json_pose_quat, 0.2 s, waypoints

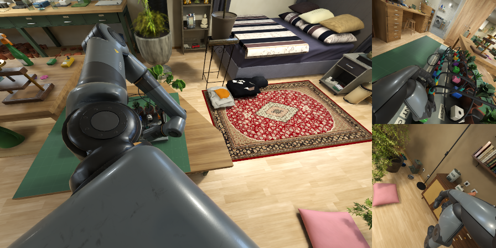R 392 -338 298, -1 0 -100, -20 -98 0, 28, tips 17 16 108, 27 77 109, 6 44 75, -13 40 67. L 236 463 62, 25 80 -54, 96 -13 24, 0, tips 12 -39 104, 25 -54 108, 6 -45 64, -14 -43 57. Base. Head 43 54. Camera 104 50 621, 42 40 -81, 68 -73 0
{"right": {"position": [0.392, -0.338, 0.298], "rotation": [0.000, 0.995, -0.101, -0.005], "gripper": 0.028, "thumb": [0.017, 0.016, 0.108], "index": [0.027, 0.077, 0.109], "middle": [0.006, 0.044, 0.075], "ring": [-0.013, 0.040, 0.067]}, "left": {"position": [0.236, 0.463, 0.062], "rotation": [0.225, -0.624, -0.618, -0.422], "gripper": 0.000, "thumb": [0.012, -0.039, 0.104], "index": [0.025, -0.054, 0.108], "middle": [0.006, -0.045, 0.064], "ring": [-0.014, -0.043, 0.057]}, "base": [0.000, 0.000, 0.000], "head": [0.752, 0.951]}

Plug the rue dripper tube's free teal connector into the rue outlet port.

{"right": {"position": [0.391, -0.338, 0.298], "index": [0.026, 0.077, 0.108]}, "left": {"position": [0.233, 0.464, 0.063], "rotation": [0.228, -0.624, -0.617, -0.421], "thumb": [0.023, -0.062, 0.089], "index": [0.023, -0.031, 0.089], "ring": [-0.013, -0.043, 0.057]}}
